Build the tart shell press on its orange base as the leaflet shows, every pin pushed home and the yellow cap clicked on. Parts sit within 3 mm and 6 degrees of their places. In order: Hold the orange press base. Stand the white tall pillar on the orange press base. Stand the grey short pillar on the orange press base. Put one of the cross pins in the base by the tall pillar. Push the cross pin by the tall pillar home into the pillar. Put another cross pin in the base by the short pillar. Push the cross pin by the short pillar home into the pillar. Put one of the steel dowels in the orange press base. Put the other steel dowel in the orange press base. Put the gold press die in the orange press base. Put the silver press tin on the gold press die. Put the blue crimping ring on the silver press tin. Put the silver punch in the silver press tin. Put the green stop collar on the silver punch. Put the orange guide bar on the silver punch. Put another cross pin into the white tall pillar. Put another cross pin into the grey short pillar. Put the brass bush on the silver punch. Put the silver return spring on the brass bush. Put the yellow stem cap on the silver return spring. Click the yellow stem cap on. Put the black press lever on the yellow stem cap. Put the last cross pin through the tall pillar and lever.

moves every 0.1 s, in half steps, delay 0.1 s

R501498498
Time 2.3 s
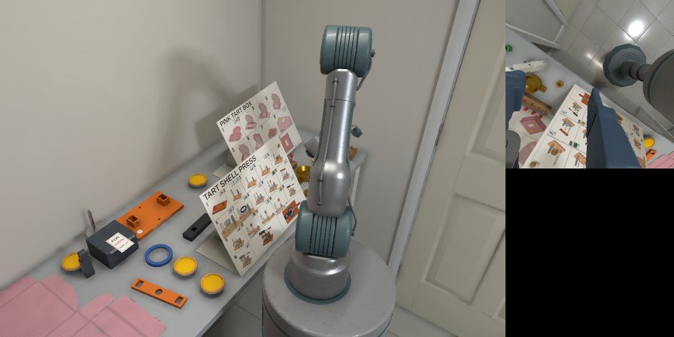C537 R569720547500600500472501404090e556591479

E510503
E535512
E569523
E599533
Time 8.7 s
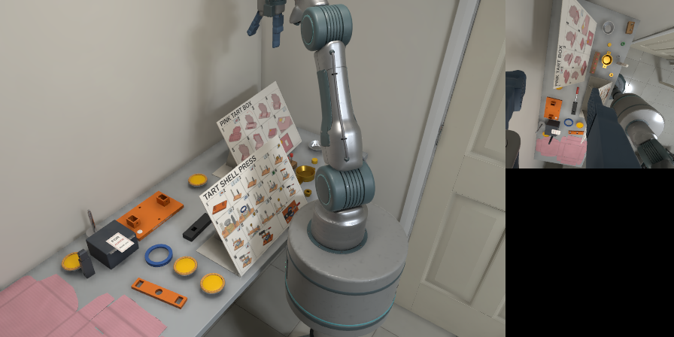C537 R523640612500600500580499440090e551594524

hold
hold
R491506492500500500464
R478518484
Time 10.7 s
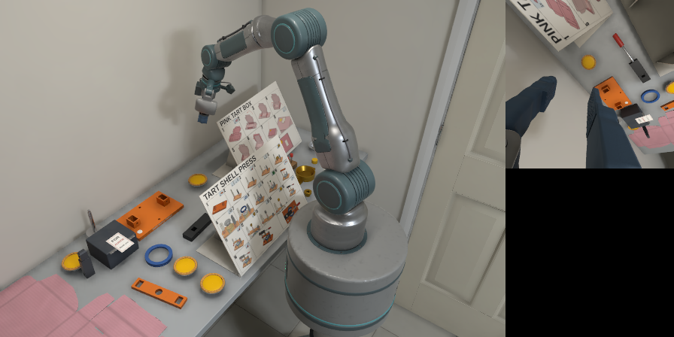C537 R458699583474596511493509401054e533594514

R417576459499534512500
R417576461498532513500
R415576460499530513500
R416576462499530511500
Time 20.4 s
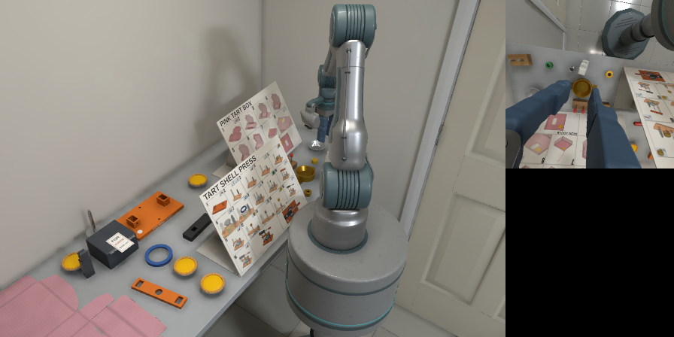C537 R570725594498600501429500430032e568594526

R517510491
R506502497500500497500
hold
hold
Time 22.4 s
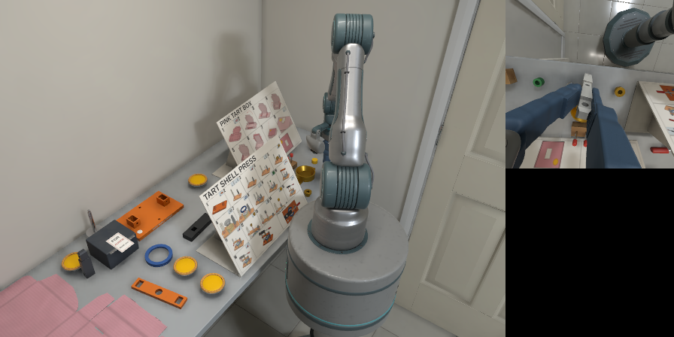C537 R575749593500600500427500432015e572605542

R485454502
R465438506
R435432508500496500500
R413432512
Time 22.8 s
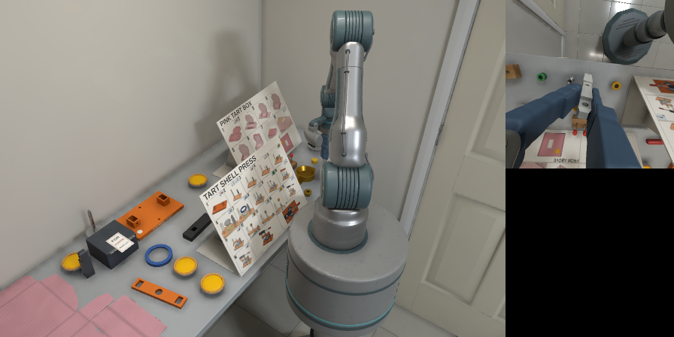C537 R572740594500600500427500432015e569600537

R398438511497494500500
R394444509497492500500
R393450507497492500500
R390454502496494501500
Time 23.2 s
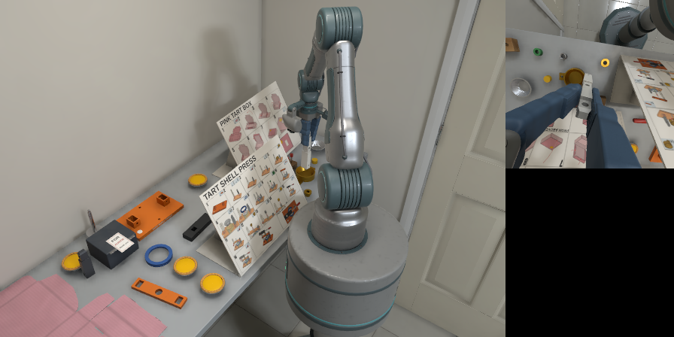C537 R551728596501600498430500429015e559597531

R387458498497494503500
R387464491499492501500
R385470481499492501500
R385474473500494503500
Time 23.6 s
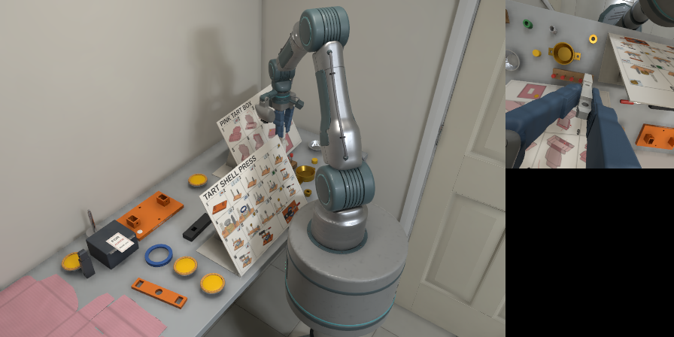C537 R523718596502600496434498425015e547596527

R386480466501494502500
R390486460501494502500
R389494454503494503500
R392500449
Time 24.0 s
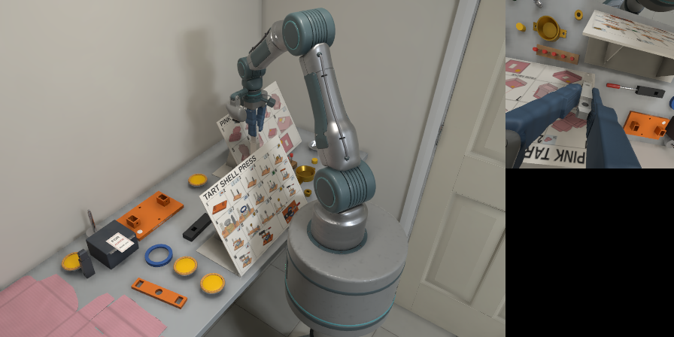C537 R501715590502600497437499422015e540597524

R394504443502496503500
R396506442
R398510440502498503500
R398514439502498503500
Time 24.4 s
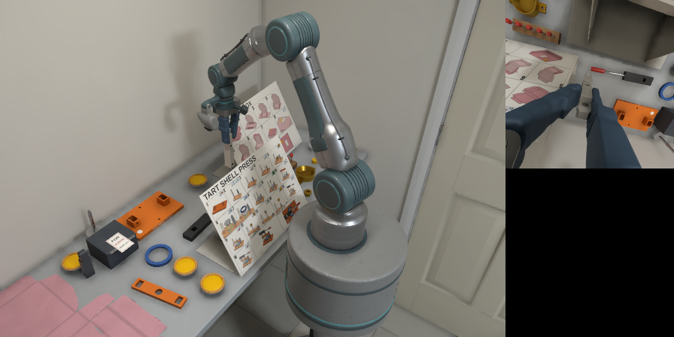C537 R478716579501600499440500420015e529599520

R398516439502498503500
R399518438
R399518438
R401520437
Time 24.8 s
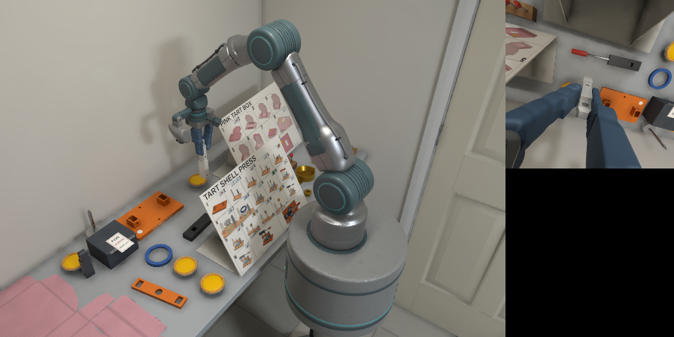C537 R453721564500600500441500420015e514604516

R401520437
R399522438
R400522440
R400522440
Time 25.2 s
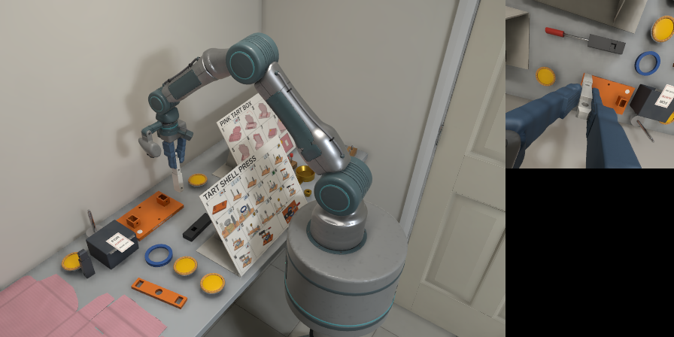C537 R434725553500600500441500420015e504611513

R400522440
R401524441
R408522444
R417520449
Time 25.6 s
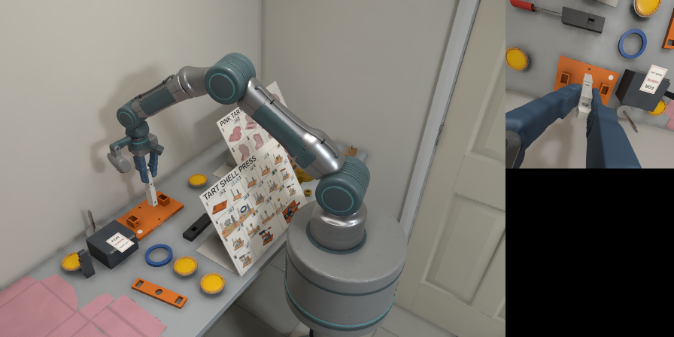C537 R412730540500600500441500420015e491623508

R441514464
R464508479
R487500492
R499498498
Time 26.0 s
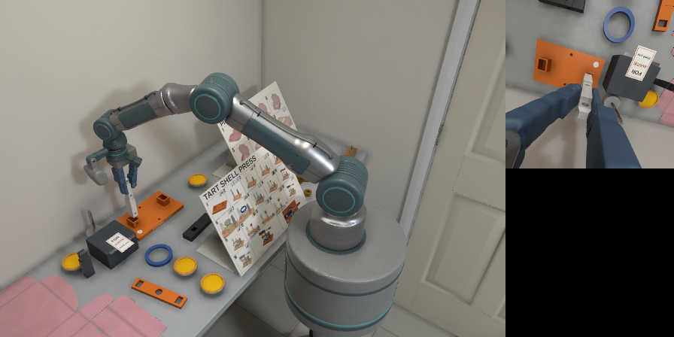C537 R397734531500600500441500420015e482633505

hold
hold
hold
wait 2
R503496500
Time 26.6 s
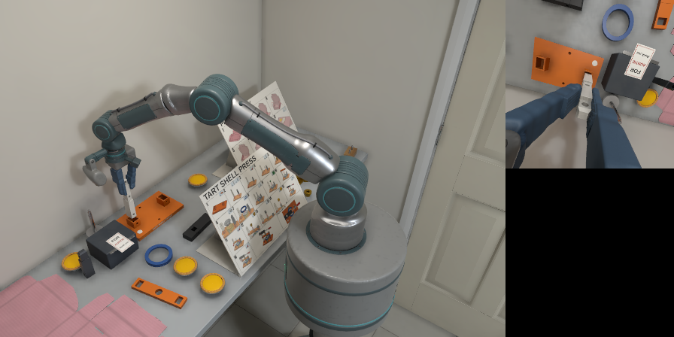C537 R397734532499600500441499420015e482634505

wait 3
R504502499500498500500
R506508498
R506512498500498500500
R504512499
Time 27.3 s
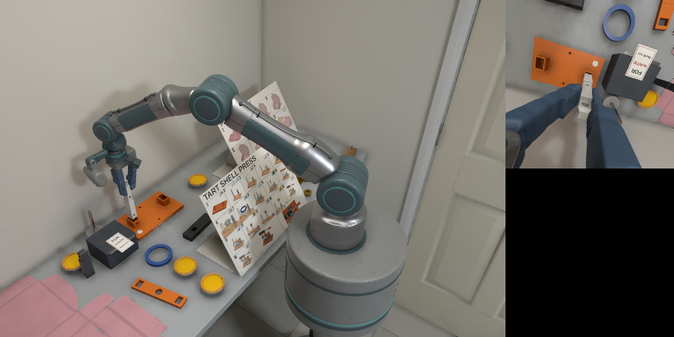C537 R398736532499600500441499419015e482634505

R503510500
R502508499
hold
hold
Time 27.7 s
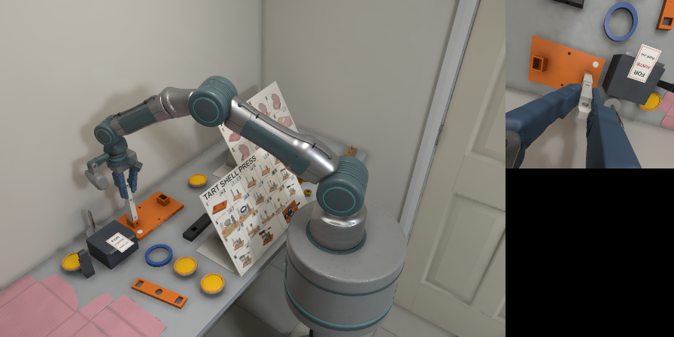C537 R398739532499600500442499419015e481635505

hold
R503496500
R503498500
R503510500
R503522498
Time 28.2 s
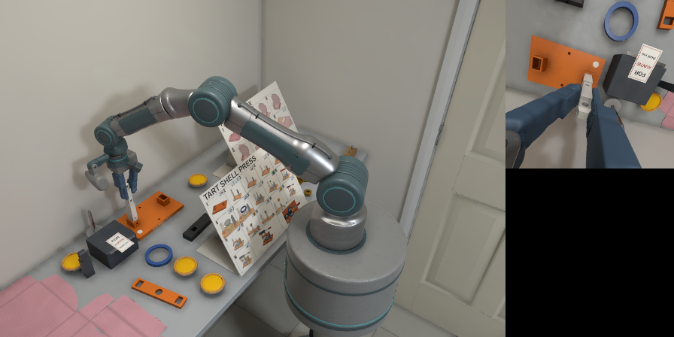C537 R398739532499600500442499419015e481635505

R503524498
R502518499500500500510
R503508500
hold
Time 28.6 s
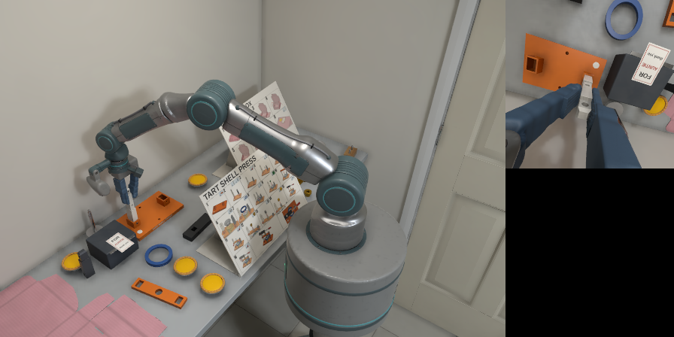C537 R398744532499600500442499419015e480638506

hold
R502496499
R500490497
R499480496
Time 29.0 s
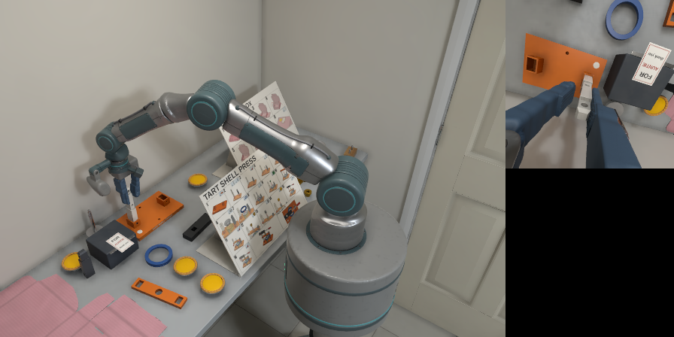C537 R398745532500600500442499419025e480638506

R500458497
R500440497500498500511
R500428493501490502500
R496426483501480502500
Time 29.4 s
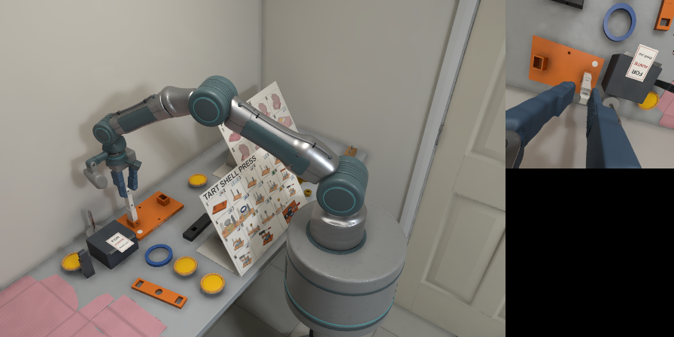C537 R397735531499600500443499418026e481635505

R486432458499462503500
R478448434500448504500
R471470416503442505500
R469488411501440504500
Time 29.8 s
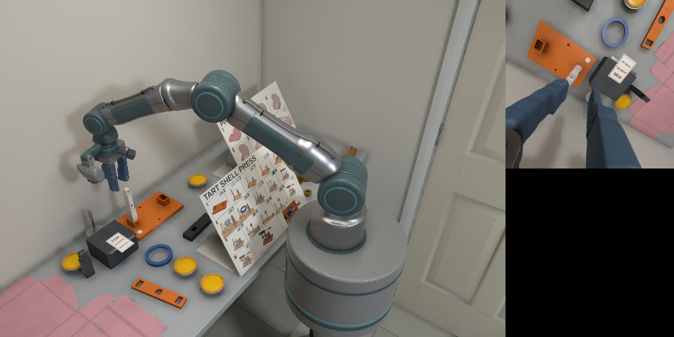C537 R393723521496600500471499404036e483629500

R469510411502440501500
R473524413502440502500
R473536410502440500500
R473542413502440500500
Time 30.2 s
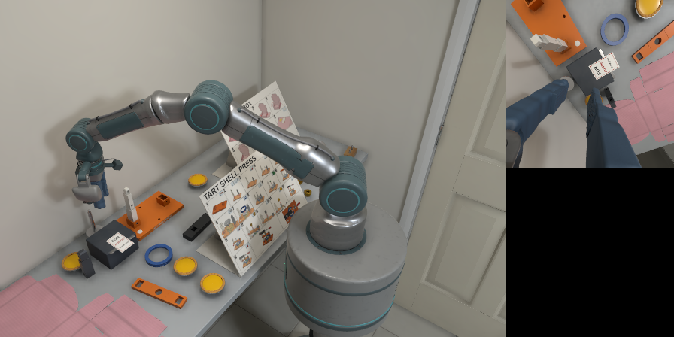C537 R386726501495600500516501401036e480631491

R472552414500440498500
R471556418501442498500
R474554430502446496500
R478544444500452496500
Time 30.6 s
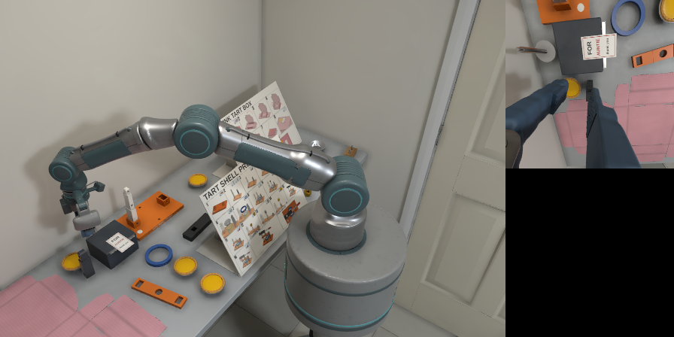C537 R379738483498600500557502418036e473643482

R487526467500466497500
R498512487499478499500
R504500499
R504498502
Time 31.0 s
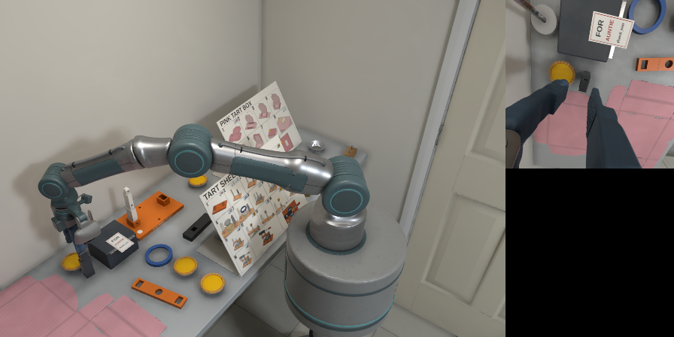C537 R376743477500600500575500434036e469654477

hold
hold
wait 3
R505496503
hold
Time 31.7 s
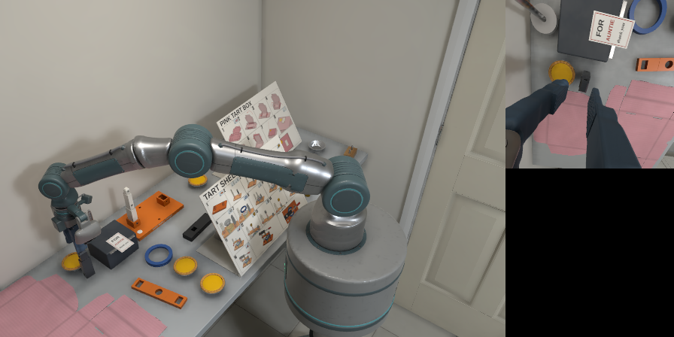C537 R376743477500600500575500433036e469655477

hold
hold
R506510503
R507522505
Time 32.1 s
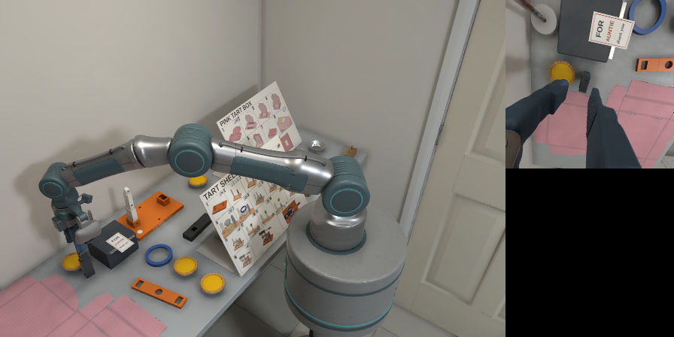C537 R376743477500600500574500433036e469654478

R505536506500498500500
R504542504
R504546502
R503544500
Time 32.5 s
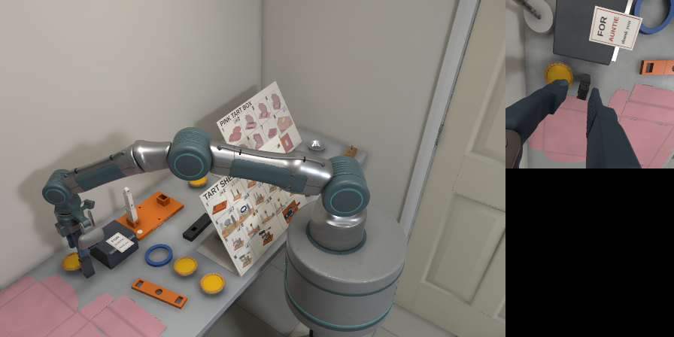C537 R377751478500600500575500434036e468658478

R504540502
R504538502
R503526503
R503516503500500500464
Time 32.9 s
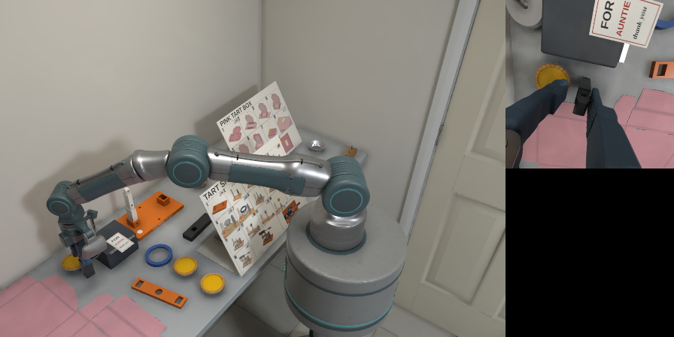C537 R377760478500600500575500434036e466664478

hold
R504500502
hold
hold
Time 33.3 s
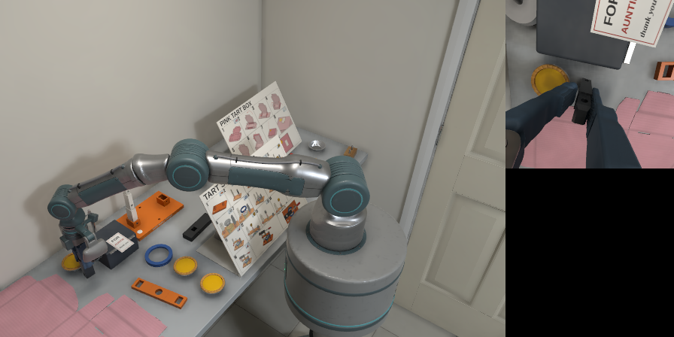C537 R376763478500600500575500434019e466666478

hold
R504496502
R504486502
R504472502500502503500
R504446504500508503500
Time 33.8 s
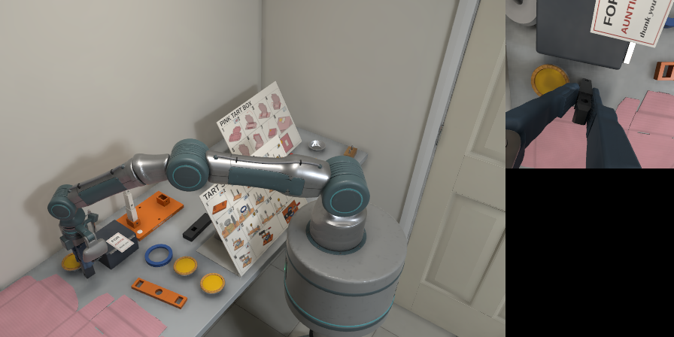C537 R376762478500600500575500434019e466664478

R507422510498516504500
R519404526498528504500
R533396544497538506500
R551406561496546505500
